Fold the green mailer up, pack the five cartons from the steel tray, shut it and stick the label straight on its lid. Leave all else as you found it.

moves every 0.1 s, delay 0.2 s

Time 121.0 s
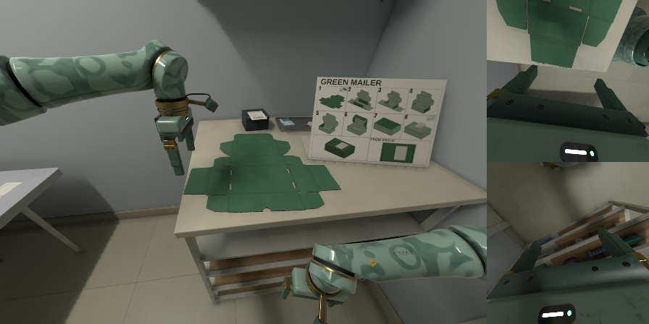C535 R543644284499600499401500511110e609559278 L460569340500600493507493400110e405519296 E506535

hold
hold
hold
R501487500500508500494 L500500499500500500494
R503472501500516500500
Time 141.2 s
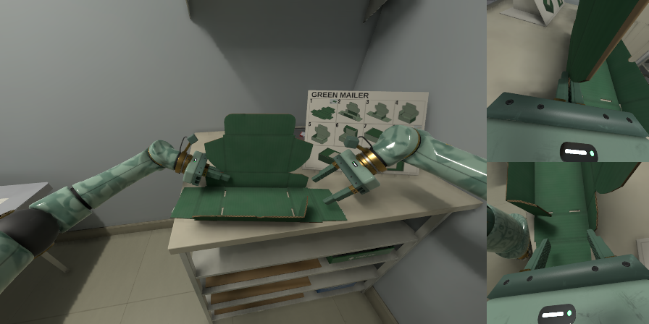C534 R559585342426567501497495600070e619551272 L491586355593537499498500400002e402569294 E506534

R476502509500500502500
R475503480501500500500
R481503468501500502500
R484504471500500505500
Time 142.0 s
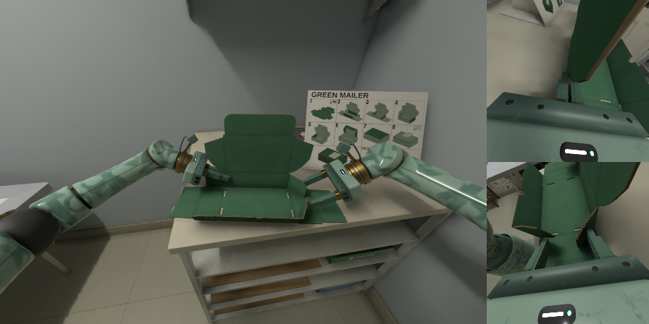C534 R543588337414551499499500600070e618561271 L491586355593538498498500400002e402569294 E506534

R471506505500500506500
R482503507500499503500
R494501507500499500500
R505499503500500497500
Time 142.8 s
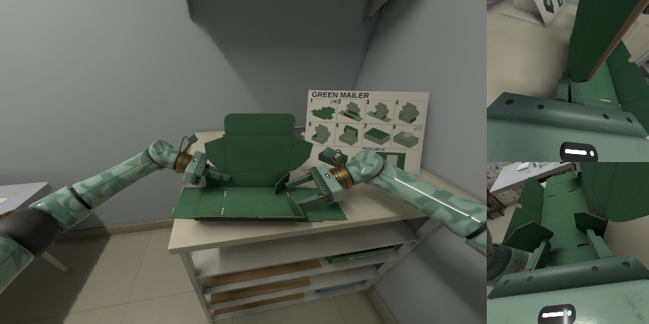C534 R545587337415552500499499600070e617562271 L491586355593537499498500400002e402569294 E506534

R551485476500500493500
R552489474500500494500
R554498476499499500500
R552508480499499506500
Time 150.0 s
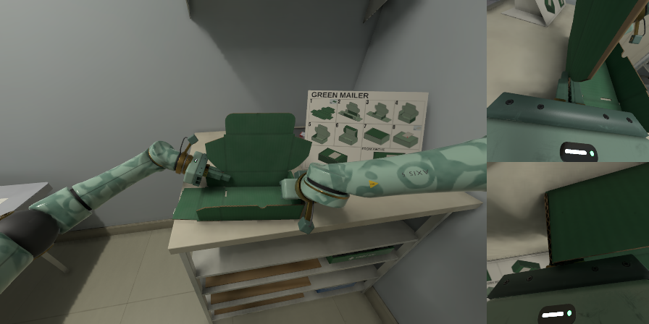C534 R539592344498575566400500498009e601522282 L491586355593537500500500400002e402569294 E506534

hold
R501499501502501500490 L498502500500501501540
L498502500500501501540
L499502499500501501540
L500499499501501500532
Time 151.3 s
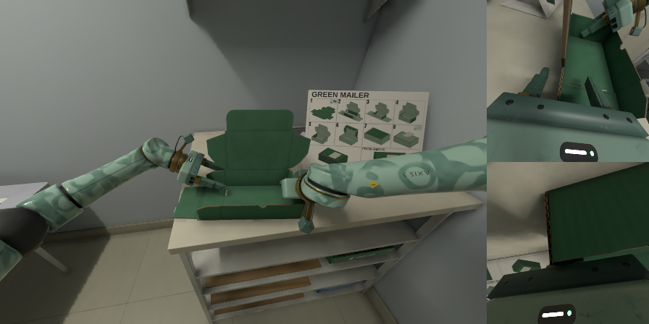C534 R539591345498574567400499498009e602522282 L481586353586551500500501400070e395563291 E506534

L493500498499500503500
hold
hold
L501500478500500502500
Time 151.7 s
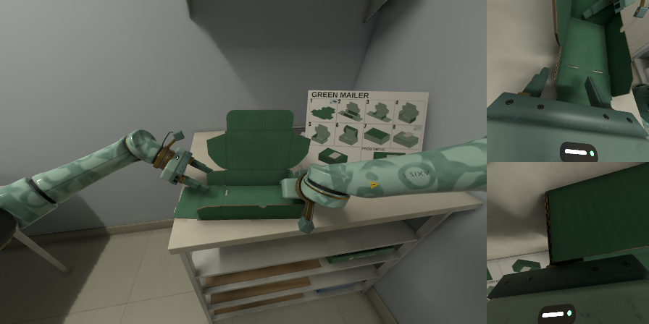C534 R539592344498575567400499498009e602522282 L476586352582557500501500400070e393560290 E506534

L503501459501499503500
L509502465501499498500
L519504481500500492500
L529507494499501489500
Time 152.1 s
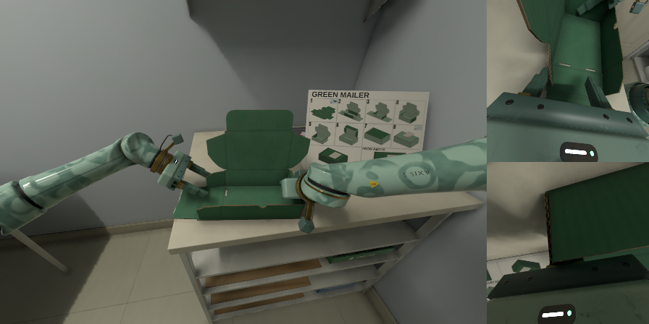C534 R539592344498574567400499497009e602522282 L477586342581559502502501400070e386561284 E506534

L535508499500501488500e514519507
L534507502500500489500e516517509
L528505504500500492500
L518503506500500496500
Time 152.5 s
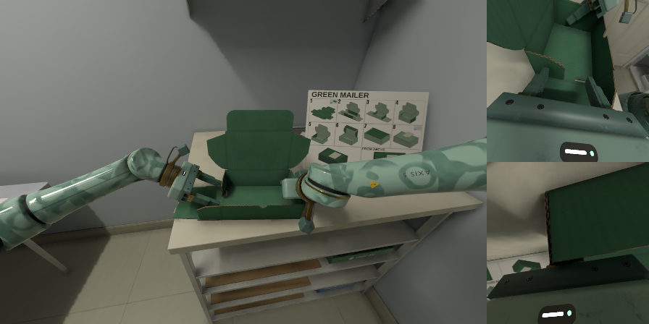C534 R539592344499575566400499498009e602522282 L489589339589546502502501400070e391568286 E506534

L505500507
L487497503500500505500
L470493496500500510500
L452489491500500513500
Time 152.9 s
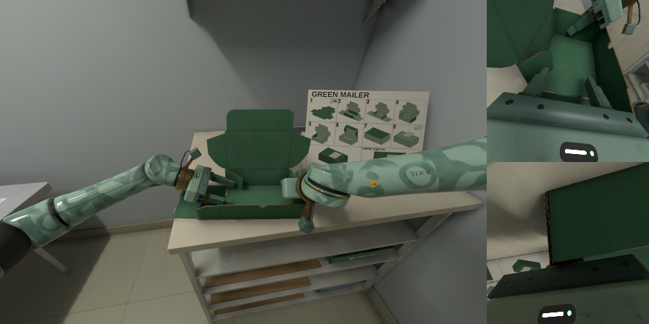C534 R539591344499574567400499499009e601521282 L494590341591542501502500400070e394569288 E506534

L440488486500500514500
L445491478500500513500
L460494468499500510500
L485498461
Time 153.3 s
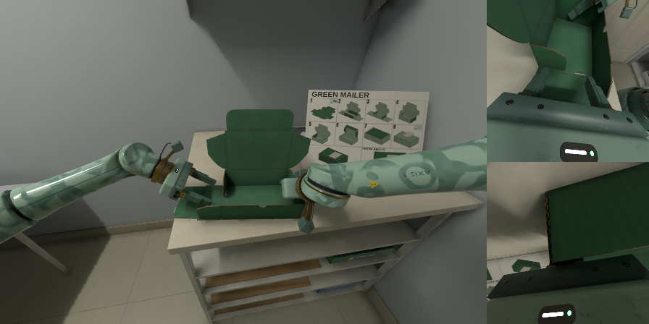C534 R539591344498574567400499498009e602522282 L473586337582558502502501400070e381558278 E506534

L507500461500501500500
L522502485
L527502515
L520502536499500498500
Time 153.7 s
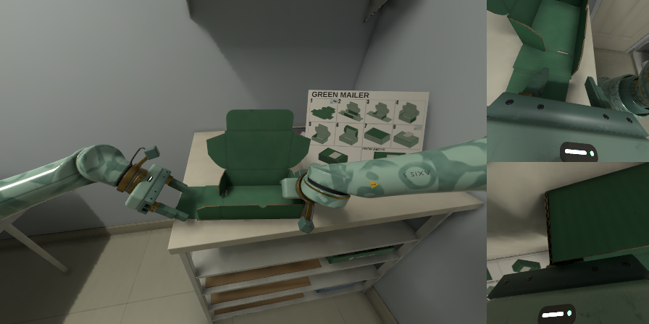C534 R539591344499574567400499498009e602522282 L471586323578562502502501400070e376556272 E506534

L510502541500500497500
L512503530500500493500
L521505515500499489500
L530507505501499488500e513517506
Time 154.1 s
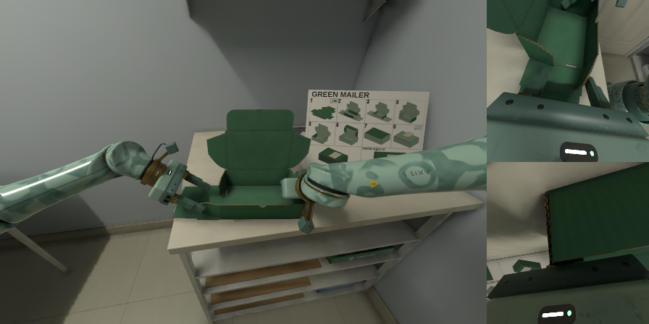C534 R539591344499575567400499499009e601521282 L477586337581559501501500400070e386561283 E506534

L536507500501499488500e515518507
L533506496501500491500
L525505494501500494500
L515502492
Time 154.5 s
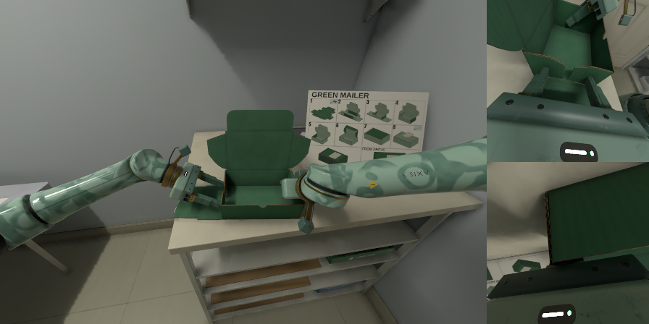C534 R539592344499575566400500499009e601522282 L491590339590544501501500400070e391569286 E506534

L503500492
L482496498500499505500
L462491505500500510500
L451487504499500512500
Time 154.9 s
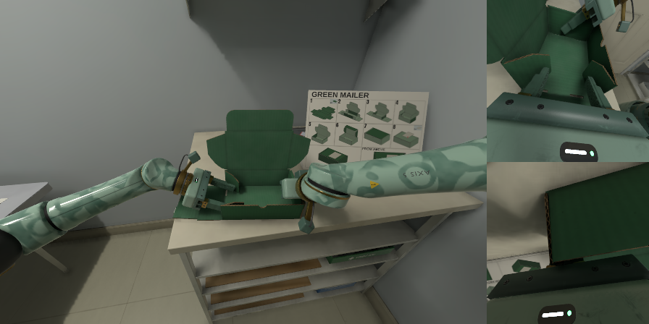C534 R539591344498575567400500498009e601522282 L492590337590544502502501400070e390569285 E506534

L448485498499500511500
L448484485500500509500
L448486473500501507500
L445493470500501503500
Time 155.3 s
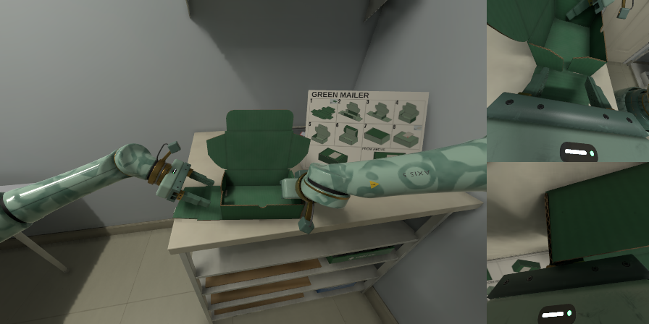C534 R539592344498575567400499498009e602522282 L473585337583556502502500400070e380558278 E506534

L445501473500501498500
L458509481499501495500
L474514488499501494500
R502500500500500505500 L488515494500500494500
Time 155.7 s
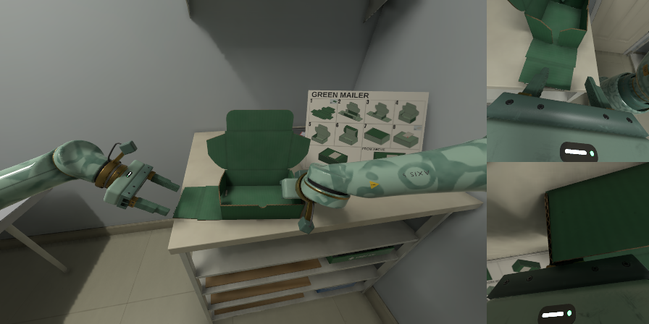C534 R539592344498575567400499498009e602522282 L451583325582557502502501400070e369552260 E506534

R503500500500500510500 L495512497500500495500
R503500500501500513500 L498506498
R502500500501500512500 L502502498
R502500500501500507500 L514501498500500498500
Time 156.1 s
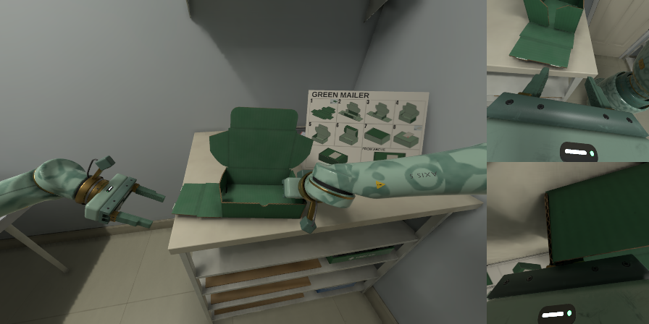C534 R540591344491574566401490498009e607525279 L446589323586550502502500400070e368553256 E506534

R501500500 L528501497500500495500
L537500496500500494500
L541499496500500494500e508511515
L539498497500500493500e508510515
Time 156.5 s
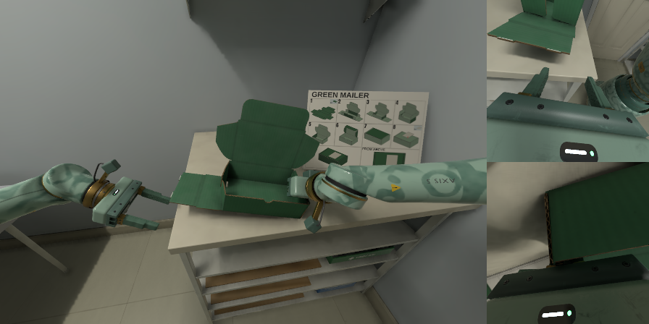C534 R540591344485573566402481499009e610527278 L456589322589545502502500400070e370556259 E506534

L533497499500500494500
R499500500501500495500 L523498498500500498500
R498500500501500489500 L514499498501500503500
R498500501501500487500 L511498496500500510500
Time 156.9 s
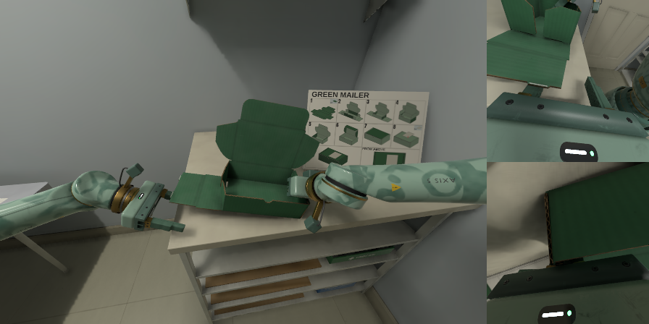C534 R540591344487574566401484499009e609526278 L470589321592539501501500400070e373559265 E506534

R498500501501500488500 L513497495500498516500
R499499500501501492500 L519497495502491520500
L523497496504484522500
L525495496502478522500
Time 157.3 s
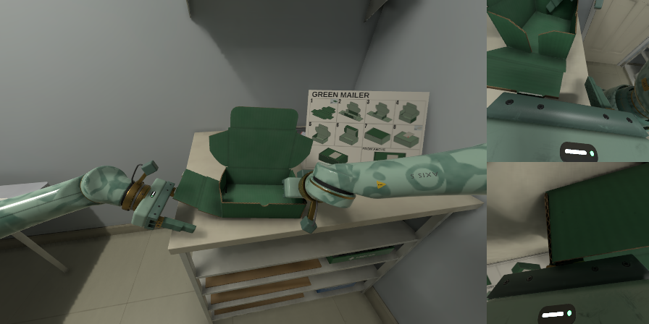C534 R539591344496575567400497497009e603522281 L475589319584555504504500400070e375556270 E506534

R500500501 L526493498496471522500
L524493501493469520500
L515494512496478513500
L505496521500489506500
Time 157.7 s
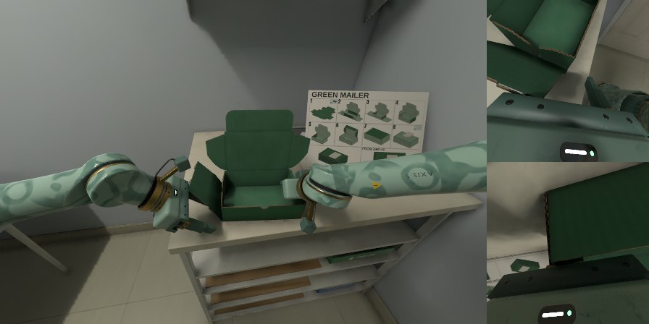C534 R540591344498575566400499497009e602522282 L486586319551581529543505410070e387549287 E506534

L500497524
L500495523505500504500
L501490514518504511500
L502484504528508518500e514473510
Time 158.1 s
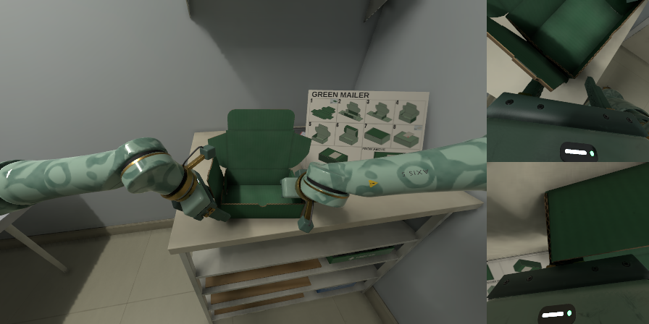C534 R540591345500575566400500500009e601522282 L487585327543584534552508415070e394546293 E506534

L503482501527516520500e515471508
L506485502520524523500e513471506
L508493501511526530500
L509501499504525534500
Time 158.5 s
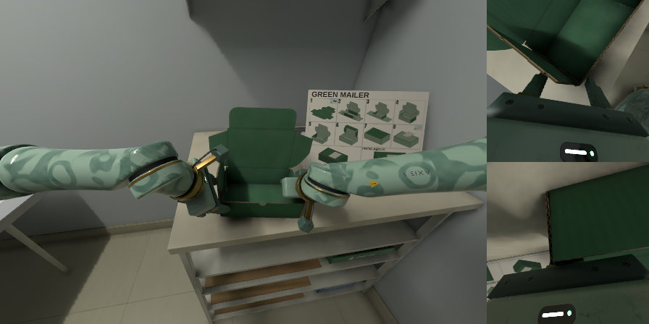C534 R539591345498575567400498500009e602522282 L488579330530578555529548417071e399535296 E506534

L508509499498525527500
L504515499493525517500
L501518499488523511500
L500518500484518509500
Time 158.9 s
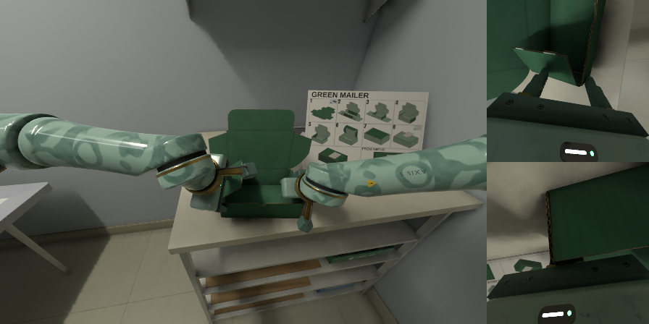C534 R540592345500575566400500500009e601522283 L491580330517585549476552418070e409526300 E506534

L500515500481512510500
L498513501481510512500
L495512506491519515500
L490509513503531516500
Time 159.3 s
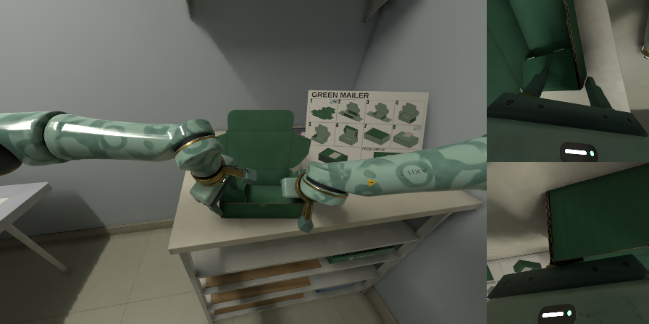C534 R539592345499575566400500499009e601522282 L491587331511597520447523418070e415526302 E506534

L489505520515537517500
L490502525524539519500
L493500529531537522500
L496498527532532520500
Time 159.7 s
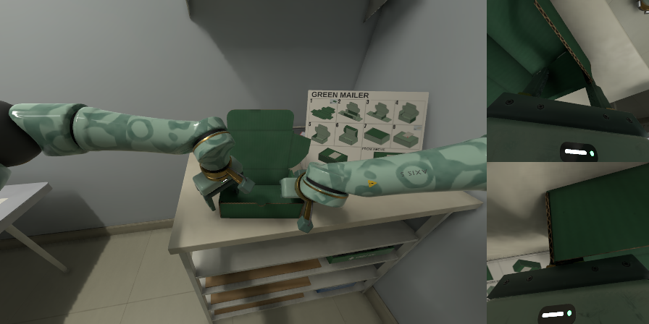C534 R539592345499575566400500499009e601522282 L488590337501595531413516453070e419521302 E506534

L499497515520518512500
L500498504507505504500
L500500500501500501500
hold
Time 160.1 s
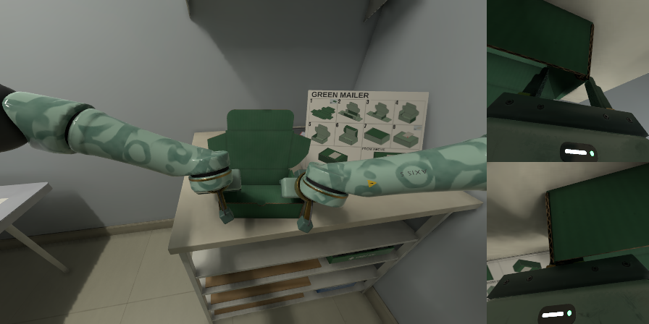C534 R539591345499575566400500499009e601522282 L486589346498579562400504492070e422516301 E506534

L499500500501500501500
L500499501504503503500
L500499502506506504500
hold
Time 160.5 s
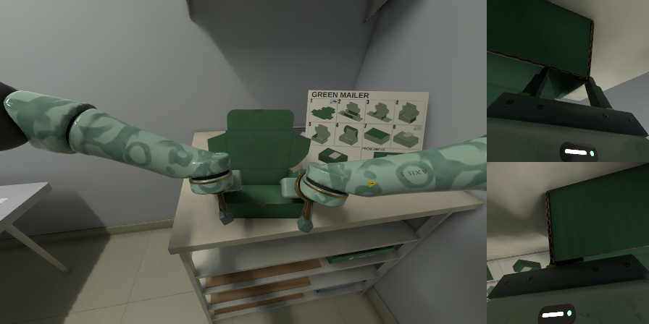C534 R539592345499575566400500499009e601522282 L486589346498577564400502495070e422516301 E506534

hold
R500499499501499499536 L500500500500500500460
L500500500500500500460
R500500499501499500500 L499499500501500500460
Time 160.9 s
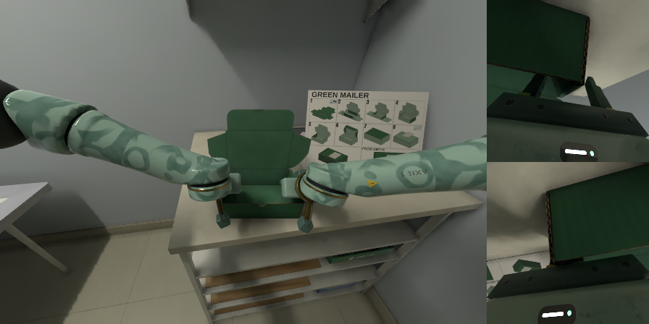C534 R539591345499575566400500499017e601522282 L486589347499574567400500499059e422516301 E506534

L499499500500500500478
L500500500500500501500
hold
L501501499
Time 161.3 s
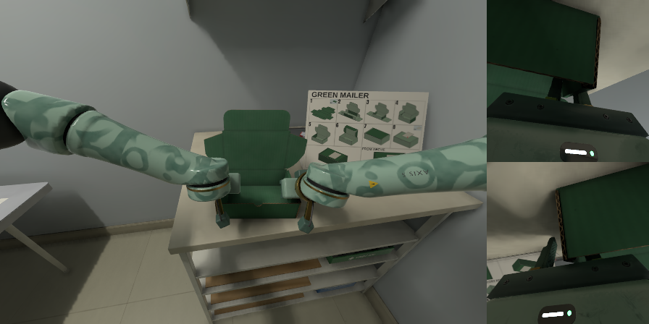C534 R539591345499574567400500498045e601522282 L486589347500574567400501499015e422516301 E506534

R500503503 L501505499
R500508506500499500500 L501510499
R499503507 L501516500
R500492507 L501521500
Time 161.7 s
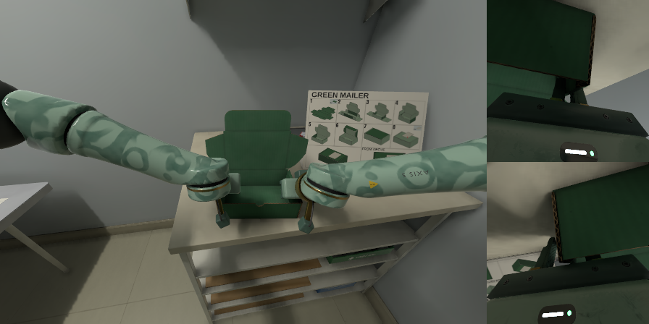C534 R539592345499574567400500498045e601522283 L486589347499573568400500498010e422516302 E506534

R501476504496502500500 L501518500
R501458496488504501500
R505453487481509505500 L499508501
R510457478476517508500 L500502501
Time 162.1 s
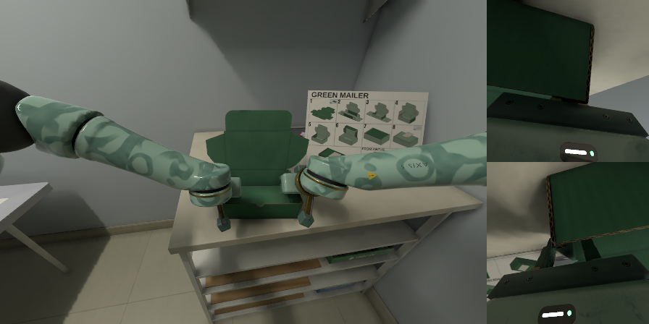C534 R539585346499578562400500499045e601516281 L486592347499574567400500498010e423518303 E506534

R525465467475526511500 L500499501
R543475458478536513500
R546484460481538512500
R534492471484534510500
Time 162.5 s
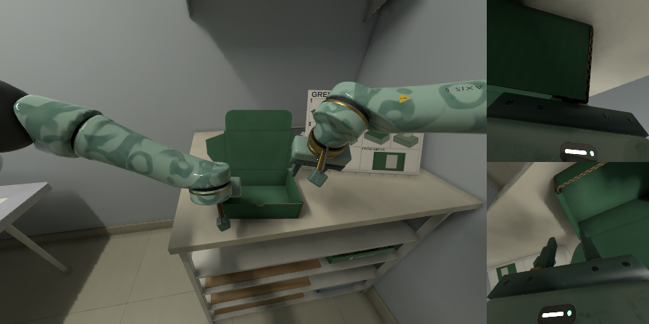C534 R550567332502595530408490538045e607508271 L486592346499575566400500499009e423517302 E506534

R517497485489523506500
R506499494495510503500
hold
hold
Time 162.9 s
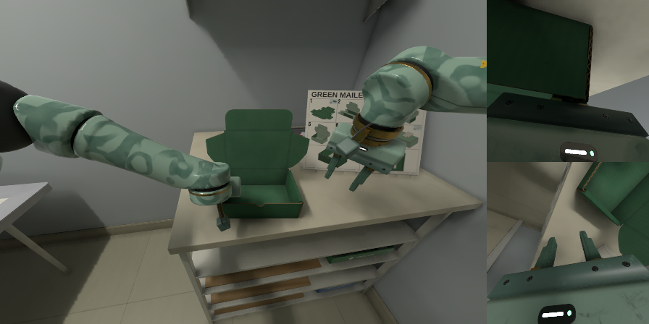C534 R559565324499599515427490567045e612509267 L486592346499575567400500499009e423517302 E506534

R500500499 L498500501501499500495
L488500505501497500495
L476499510501496500495
L462499516501495500500
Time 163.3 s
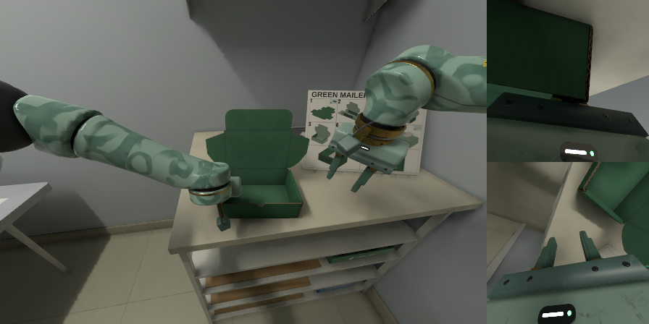C534 R559565324499599514427490568045e612509267 L484592347498574567400500497009e422517302 E506534

L453498521501495500500
L452498521500494500500
L459498517500494500500
L475498510500496500500
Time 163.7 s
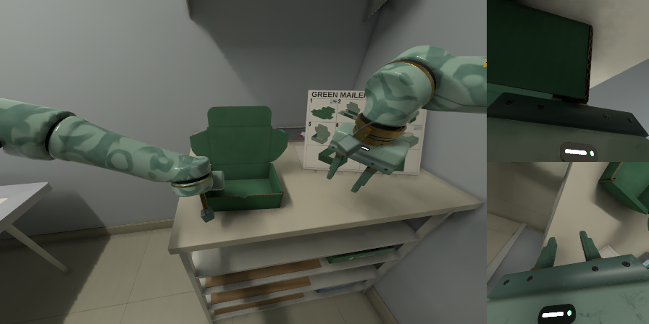C534 R559565324499599514427490568045e613509267 L466591355493574567401500489009e409518297 E506534

L489498504501497500500
hold
hold
hold
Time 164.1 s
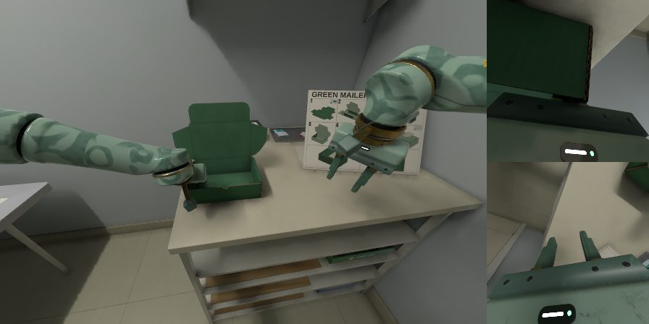C534 R559565324499599514427490568045e612509267 L459591358490574566401500484009e405519295 E506534

R500500499500500500527 L500500499500500500540
L500500499500500500540
L500499500500500500536
hold
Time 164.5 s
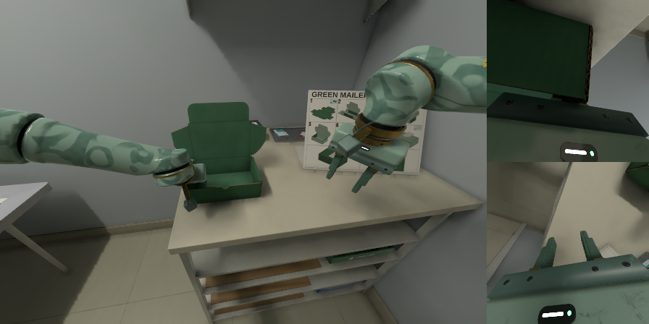C534 R559565324499599514427490568072e612509267 L459591358489574566401500485029e405519295 E506534

R500499500500502500500 L500500500
R500499500499508500500 L500506503500501500500
R500499499498514501500 L500508507
R501500499498517502500 L499499506
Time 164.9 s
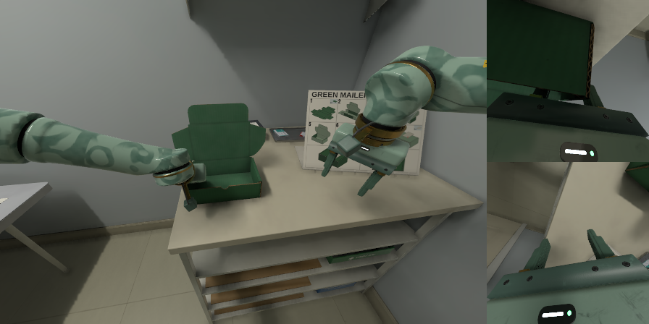C534 R560565324500599514429490570072e612509267 L459591359490574567401500485049e405520296 E506534

R501500501498518503500 L499487503499499500500
R501499500498518503500 L499468498493498498500
R501498498498518502500 L499454490485495495500
R501498499498518502500 L497454481480488491500
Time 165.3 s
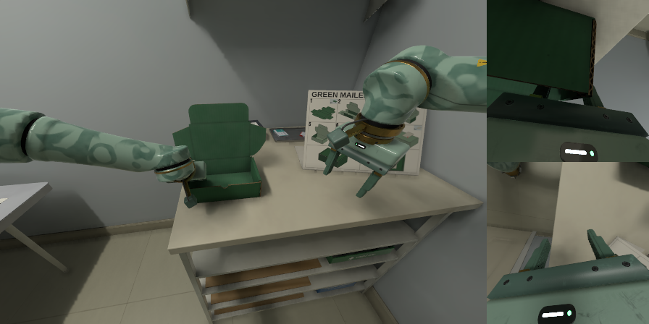C534 R560565324499599510452491588072e612509267 L459586360490577562401500484049e404516294 E506534

R501499500498518502500 L493462472478480489500
R501500500497518502500 L480473458481471488500
R501499500497518502500 L467481445486463488500
R500498499498517502500 L456487435488459488500e457507467
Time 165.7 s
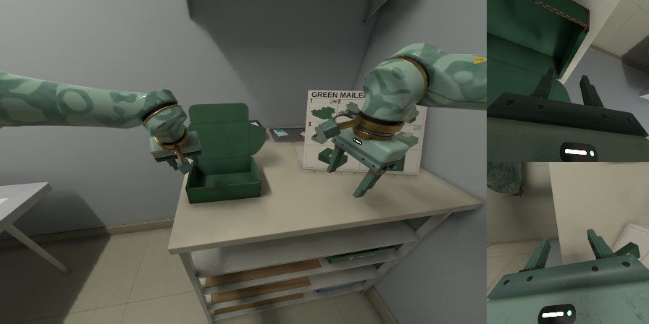C534 R560565324499600507478493597072e611510268 L455570348490593535410507456049e401508287 E506534

R501498499498518502500 L452490432487457488500e451519462
R501499500498518502500 L455493438487457489500e454528463
R501500500498518502500 L463495448487459490500e463531468
R501499500498518502500 L476497465489467492500e477524479
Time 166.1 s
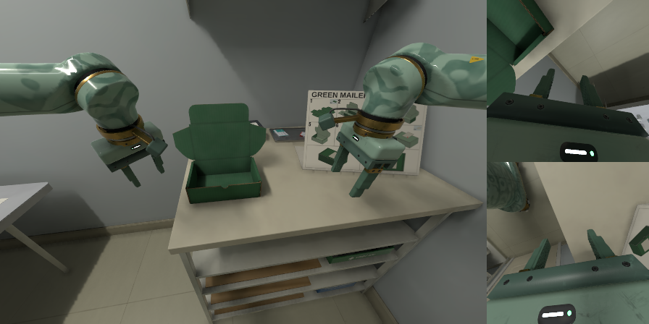C534 R561564325498600504502496600072e611510269 L438565324492598516447509416049e382515272 E506534

R500499499498516502500 L489499481492476494500e490514491
R500500499499510502500 L497500493495487497500
hold
hold
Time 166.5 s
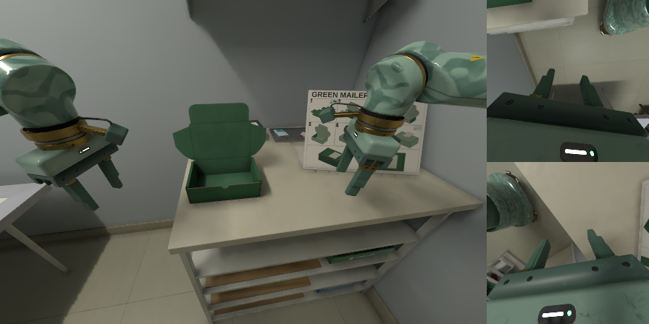C534 R561564325495600502526500596072e612511269 L430564312500600501488501401049e375523266 E506534

L500500499500500501500
R500499500
L500499499
R500496499 L499495499
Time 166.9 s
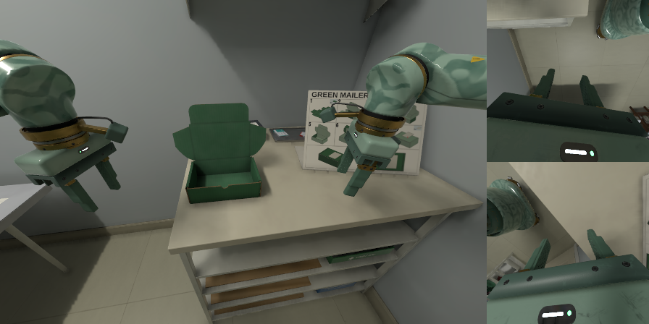C534 R561564325495600502528500596072e612511269 L430564312500600500490500401049e375522266 E506534

R500490498e498492498 L499490499e500496500
R500484498e497486497 L500485498501500500500e500491499
R500479498501500499500e496482496 L500480497e501484497
R500476498e496481496 L500476498e502481497
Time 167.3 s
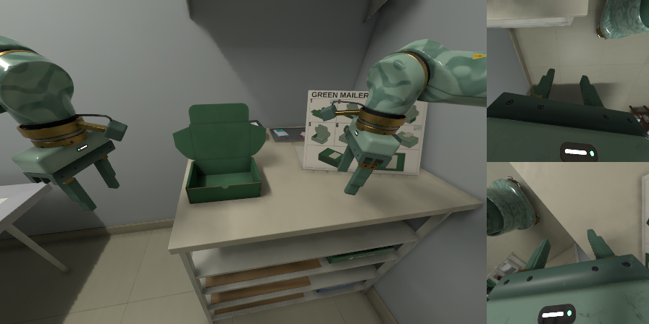C534 R561563325495600502528500596072e611510269 L430563313499600500490500401049e375522267 E506534

R500472499e495479495 L500472500e503479498
R500474500e495479495 L500475500e503479497
R500482499e496483496 L500482499e502482497
R500484499e497484496 L500484500e501484497
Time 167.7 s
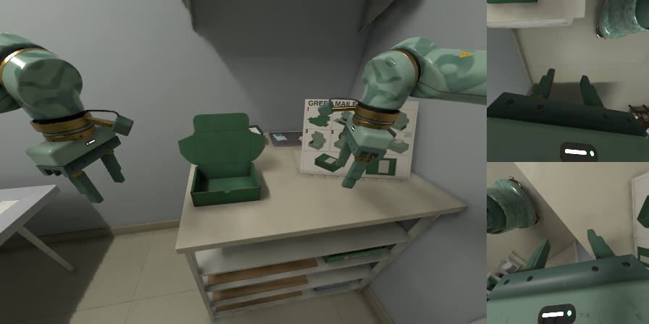C534 R562562330496600502528499596072e609510272 L430562317500600501490501401049e377523271 E506534

R500481500e496482496 L500481500e501482497
R500478499e496480496 L500478499e502479496
R500479499e496480496 L500479499e502479496
R500480500e496480496 L500480499e502479496
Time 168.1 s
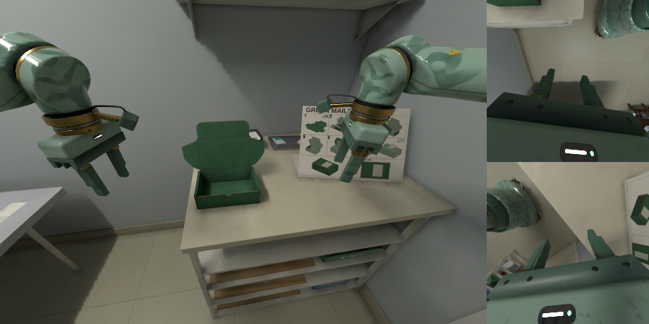C534 R562562335496600502528499596072e608512275 L431562322500600501490500401049e379524275 E506534

R500479500e495479496 L500479500e502478496
R500478499e495480496 L500478500e502479497
R500480499e496482497 L500480499e502481497
R500481500e496482497 L500481500e502481497
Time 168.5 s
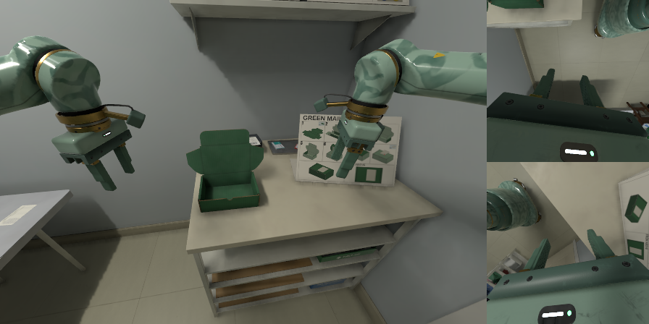C534 R562562338496600502528499596072e606511278 L431563326499600501490500401049e380523277 E506534

R500482500e496482497 L500482500e502481497
R500482500e496482497 L500482500e502482498
R500482500e496482497 L500481500e502481498
R500482500e496482498 L501481500e502480498
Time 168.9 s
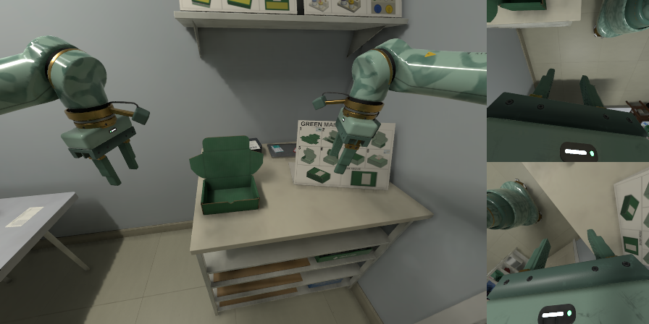C534 R563563342495600502528499596072e604512280 L432563329499600501490500401049e381523280 E506534

R501481500e496481498 L501481500e502479498
R501481500e496480498 L500481500e502479497
R500485500500500500500e496483498 L500485499e501482498
R500491500e497490500 L500491500e501489499
